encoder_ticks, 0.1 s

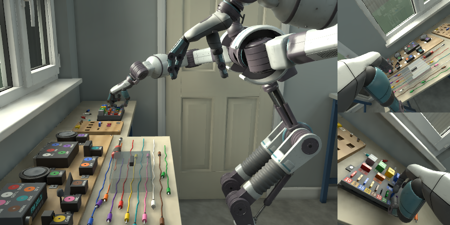R joints 98 65 -78 114 40 -67 58, 742 -335 45, 5 -12 -99, 100 -3 6, 4, tips 24 41 134, 28 73 135, 9 56 79. L joints 102 131 -53 128 112 -63 3, 361 582 370, 0 0 -100, -100 0 0, 119, tips 22 14 152, 30 -130 154, 6 -130 154. Torso joints 388. Base. Camera 445 1503 487, 0 -97 -25, -100 0 0
3160,2789,1155,3346,2503,1291,2703,4,24,41,134,28,73,135,9,56,79,3207,3537,1444,3500,3323,1335,2080,119,22,14,152,30,-130,154,6,-130,154,388,0,0,2048

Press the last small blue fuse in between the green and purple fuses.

3151,2787,1152,3339,2497,1301,2703,0,26,56,127,30,59,128,9,56,79,3204,3534,1446,3500,3322,1335,2083,119,22,14,152,30,-130,154,6,-130,154,388,0,0,2048
